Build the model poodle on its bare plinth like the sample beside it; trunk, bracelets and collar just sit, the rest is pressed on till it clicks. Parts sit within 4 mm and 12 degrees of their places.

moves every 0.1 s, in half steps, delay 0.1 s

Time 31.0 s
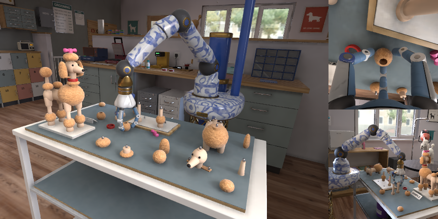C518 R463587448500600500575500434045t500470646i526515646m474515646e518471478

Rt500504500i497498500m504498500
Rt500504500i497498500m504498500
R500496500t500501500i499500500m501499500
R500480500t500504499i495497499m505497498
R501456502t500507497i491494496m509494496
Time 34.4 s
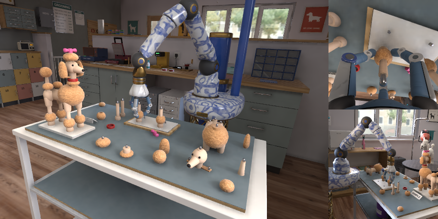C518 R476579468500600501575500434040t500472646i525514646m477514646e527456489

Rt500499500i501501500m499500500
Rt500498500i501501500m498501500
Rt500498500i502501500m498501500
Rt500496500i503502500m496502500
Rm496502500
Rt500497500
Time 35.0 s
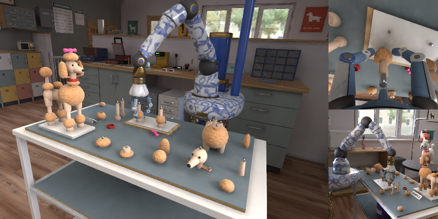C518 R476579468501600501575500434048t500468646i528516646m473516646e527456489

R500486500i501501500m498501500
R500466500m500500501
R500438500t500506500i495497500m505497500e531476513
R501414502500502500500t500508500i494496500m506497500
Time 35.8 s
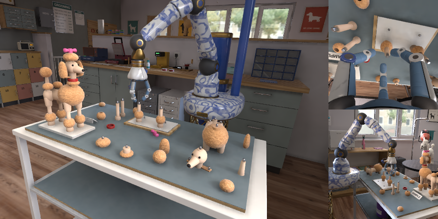C518 R471559473500600501563500422039t500472646i524514646m477514646e534449496

R456488545500538500500t500504501m503498501
R454494546500538500500t500501500m502499500
R452498546500538500500t500505498i494497498m507496498
R453502545500538500500t500502499i499500500m502499499
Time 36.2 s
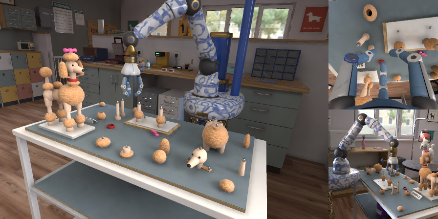C518 R461557482501600500539500408031t500476646i521512646m480512646e530451497

R453506545500538500500t500500501m499500500
R455512544500536503500t500498501
R463516538500532503500i501500501m498501501
R473520528500526500500
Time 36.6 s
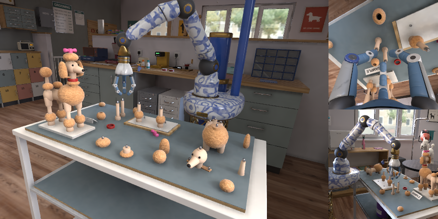C518 R452559491500600500514500401031t500476647i520512646m480511646e523455497

R485516513500518500500
R493510505
hold
hold
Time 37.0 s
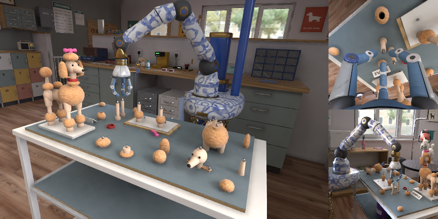C518 R450562493500600500506500400031t500476647i521512647m480512647e520457496

hold
R501514502
R501532502
R501554502e481522484
R502572499
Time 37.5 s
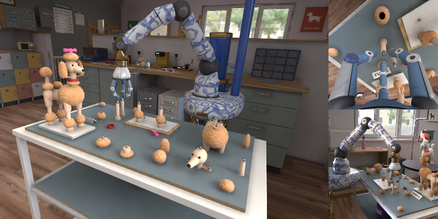C518 R450566493500600500506500400031t500476647i521512647m480512647e518460495

R499580498
R498574501t500503500i498499500m502499500
R501552502t500505500i496498500m504498500
R502528499i496498500m504498500
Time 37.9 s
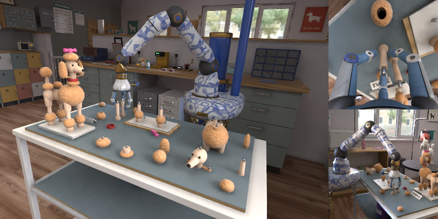C518 R450582494500600500506500400029t500477647i520511647m480511647e512466493

R500510500t500505500i496498500m504498500
Rt500505500i496498500m504498500
Rt500505500i496498500m504498500
Rt500505500i495497500m504497500
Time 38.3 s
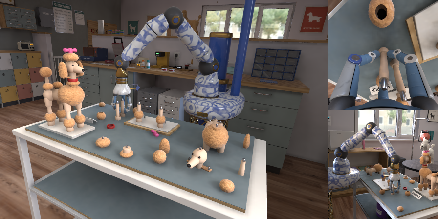C518 R450584493500600500506500400018t500484647i515509647m485509647e511467493

Rt500505500i495497500m504497500
Rt500500499i499500500m505497500
R500496500t500504498i495497497m505498497
R500480500t500510495i487492492m513493492
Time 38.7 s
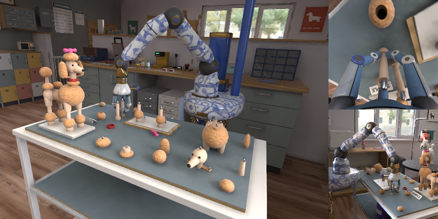C518 R451584493500600500506500400013t500486647i513508648m488507648e511467493

R504456499500504500500t500514494i483490490m515492490
R521430492500518500500t500512494
R543416482500532500500
R568432472500538500500t500512494i483490490m515491491
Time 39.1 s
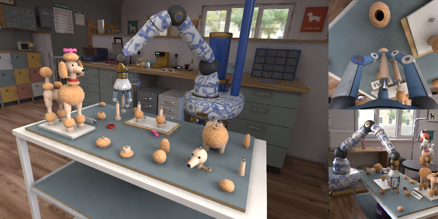C518 R453573492500600500498500400010t500488646i512507647m489506646e520459493

R590458464500540500500t500514493i481488488m517490489
R601488459500540500500t500515491i479487486m519489487e580462488
R601508459500538500500t500516491i479487485m520489486e569474486
R580526468499532498500e543488485
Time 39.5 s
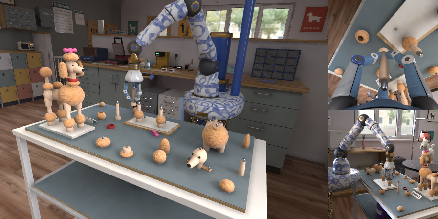C518 R472566485498600500469499405010t500488646i512507646m489506646e537450492

R552532481499524498500e519500485
R525522490e505504489
R509508496502504499500t500513493i482488488m517491489e500502497
Rt500511495i485490491m514492492e498500501
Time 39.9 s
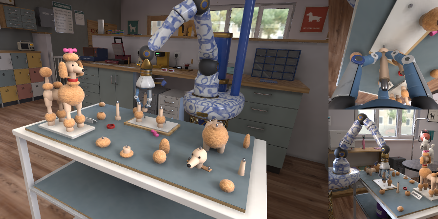C518 R482571481498600500456499410010t500488646i512507646m489506646e539450489

R500498500499500498500
hold
Rt500512494
hold
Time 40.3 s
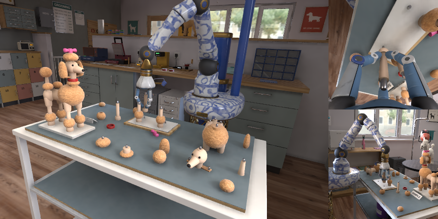C518 R482571481499600500456499410010t500487646i512507647m489506646e539450490

hold
R497516500500500497500
R496530498501500494500
R496530498501500494500
R500524500
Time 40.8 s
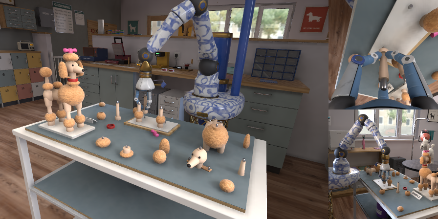C518 R482575481502600500456501410010t500487646i512507647m489506646e535453487

R501524502
R500524500
R500516500
hold
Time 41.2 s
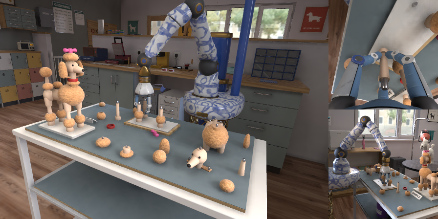C518 R482580481503600501456502410010t500487646i512507647m489506646e532455486

hold
R500510500m514493492
R500520500
R502526499t500512493i484490490m515492491
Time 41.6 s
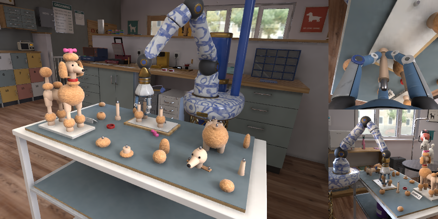C518 R482581481502600500456501410010t500488646i512507646m489506646e532455486

R502530499500500500500t500514493i481489489m517490490
R500528500t500516491i480489487m519490488
R500528500t500517491i479489487
hold
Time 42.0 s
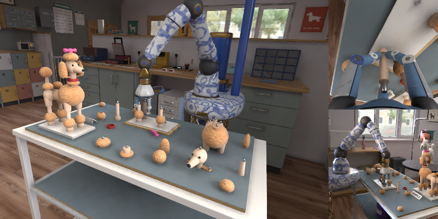C518 R482582481502600499456500410010t500487646i512506645m489505644e531456486

Ri479489488
R502524499t500513494i484491492m515492492
R500512500t500504498i494497498m505497498
R500502500t500499500i501500500m500500501
R500500500t500499500i501500500m499500500
Rt500499500i501501500m499501500
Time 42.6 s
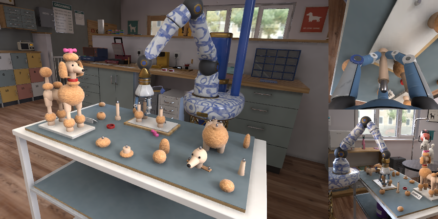C518 R481581481502600500456501410013t500485646i513507645m488506645e532455486

Rt500498499i501501499m498501499
R500500500t500494500i504503500m496503500
Rt500493500i506504501m494504501
Rt500495501i504503502
R500496500
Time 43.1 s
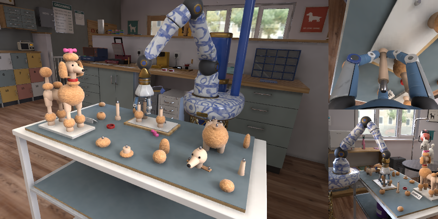C518 R482581481502600500456501410024t500479646i518510646m483509645e532455486

R500480500
R500458500m499501501e526482509
R500428500e541470520
R496406501t500499500i501501500m499502501e547464533
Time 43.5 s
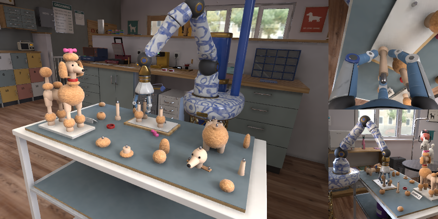C518 R482575481502600500456501410028t500478647i519511647m481510646e537452489

R475408503m499501500e529476528
R448426499500500500500
R418454498t500499500
R400480499501500502500
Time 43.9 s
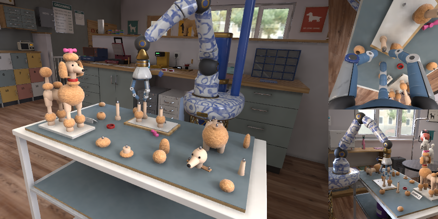C518 R474558481502600500456500410030t500477647i520512647m480511647e538450492

R390500499
R394512498500500503500
R417524500
R442528501
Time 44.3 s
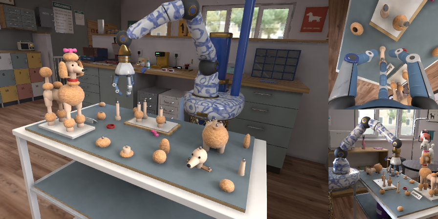C518 R452558480501600500456501410031t500476647i520512647m480512647e523460487

R470520499500500503500
hold
R500502500
hold
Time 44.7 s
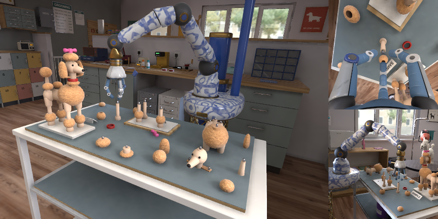C518 R447561480501600500456500410031t500476647i520512647m480512647e520463487

hold
hold
R500514500
R500534500
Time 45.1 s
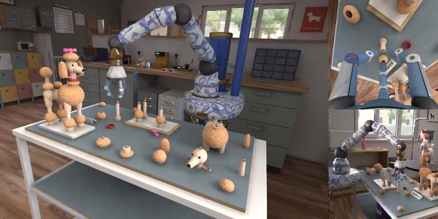C518 R447563480500600500456500410031t500476647i520512647m480512647e520463486

R500556500
R500572500e479530483
R500580503e476534483
R500576500t500503500i497498500m502499500e476534487
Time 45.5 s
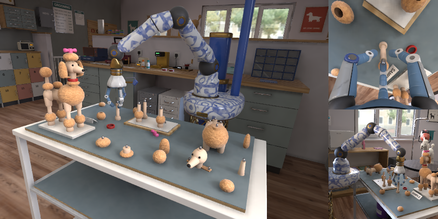C518 R447577481501600500456500410031t500476647i520512647m480512646e515469484

R500554500t500505500i495497500m504498500
R500528500t500505500
R500508500t500505500i495497500m504498500
R500502500t500505500i495497500m504498500
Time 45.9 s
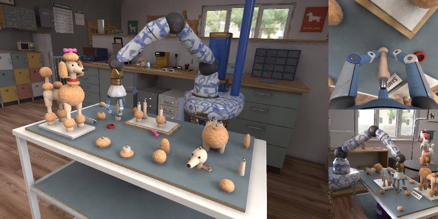C518 R447584481500600500456500410021t500482647i515509647m483510647e512473483

Rt500505500i495497500m504498500
Rt500505500i495497500m504497500
Rt500500499i499499499m504497500
Rt500499500m502499500
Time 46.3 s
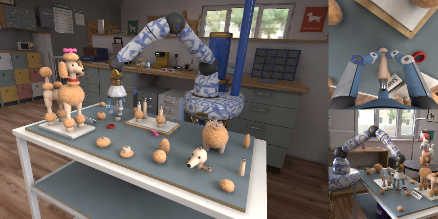C518 R447584481500600500456500410013t500485647i512507648m487507647e512473483

R500496500t500508496i490494494m508496495
R500480500t500515494i483490490m514492491
R503456500t500515493i483490490m514492491
R513428498t500513494i484490491
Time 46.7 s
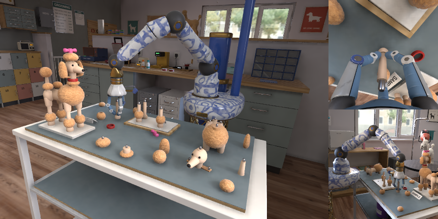C518 R447580480500600500456500410010t500487646i511507646m488507646e514471483

R527408496501500502500
R546404490t500513493i484489490m515491490
R564414487500500500500t500515492i482488488m517490489
R581430483t500517491i480487486m519489487e580440517
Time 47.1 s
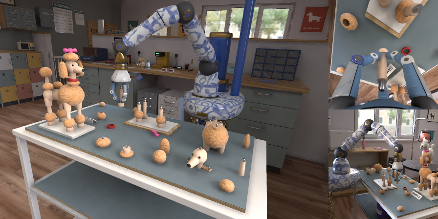C518 R456561479499600500456499410010t500487646i511507647m488507646e527458487

R591444480i479487486m520488487e584446519
R599460477500500500500
R606472477
R609486478
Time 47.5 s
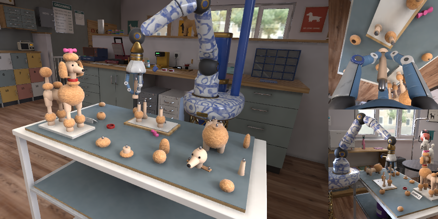C518 R476552474498600499456498410010t500487646i510506646m488507646e545447493

R608500476
R605518476
R602534478
R589554481
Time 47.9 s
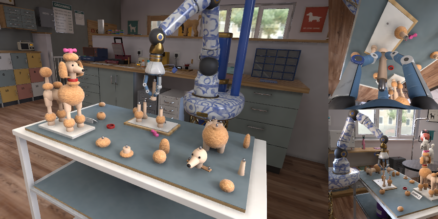C518 R498555469498600499456498410010t500487646i510507646m488507646e555442501

R573570483500498500500
R545572488
R521560495
R504534499
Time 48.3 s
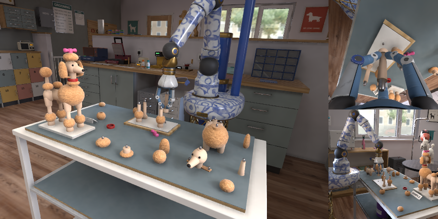C518 R509569467497600500456499410010t500487646i510507646m488507646e555444495

hold
R501500502t500515492i483488489m517490489
Rt500513494i486490492m514492492
hold
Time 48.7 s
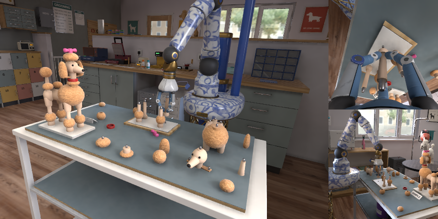C518 R509571467497600500456498410010t500487646i511507647m488507646e555444494

Ri486489491
Rt500513493
hold
R500502500
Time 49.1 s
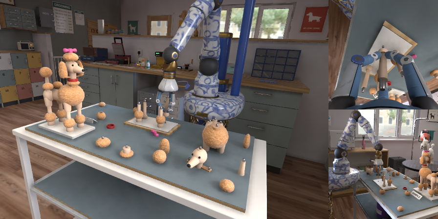C518 R509571467497600499456498410010t500487647i511506647m488507646e555444494

R499514498502500496500
R498528497504500492500
R498532497e484520463
R497528500
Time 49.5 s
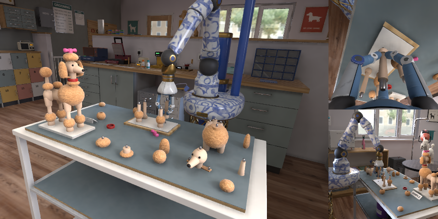C518 R508575467501600502456502410010t500487647i511506647m488507646e552447488

R501526502
R500526500
R500516500
hold
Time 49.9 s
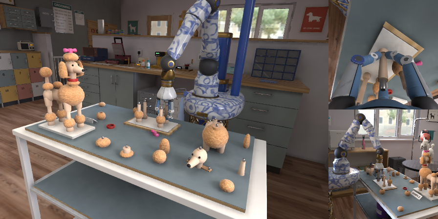C518 R509580467501600502456502410010t500487647i511506647m488507646e549450485

hold
Rm513491492
R500502500
R500510500
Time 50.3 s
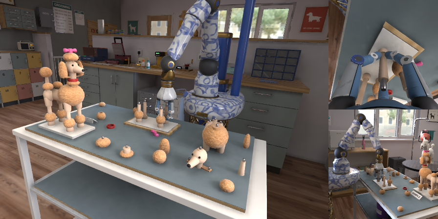C518 R509580467501600501456502410010t500487647i511506647m488507646e549450485

R500518500
R500524500t500515492i484489489m515490490
R500530500t500516492i480489488m518490489
R500528500t500518490i479488486m520489487
